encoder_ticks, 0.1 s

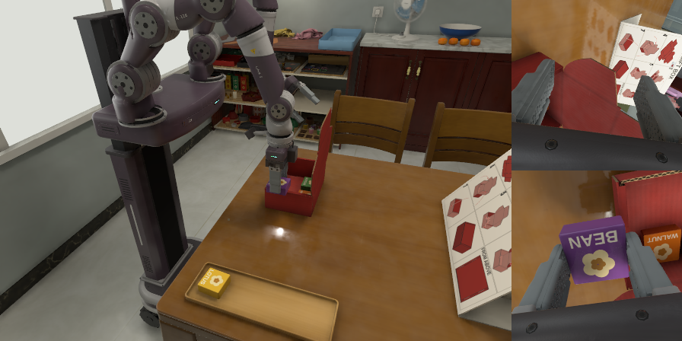R joints -9 33 27 97 -1 23 8, 434 -131 916, -1 -1 -100, -3 100 0, 55. L joints 15 12 47 127 -25 -61 -87, 430 205 1001, 81 -16 -57, 57 -1 82, 80. Torso joints 771. Base. Camera 660 -858 1432, -32 79 -53, 93 36 -3
1946,2426,2353,3154,2042,2313,2139,55,2221,2186,2582,3490,1766,1358,1053,80,771,0,0,2048

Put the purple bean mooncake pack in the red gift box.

1856,2442,2345,3131,2057,2327,2210,52,2222,2186,2582,3489,1765,1358,1053,80,771,0,0,2048
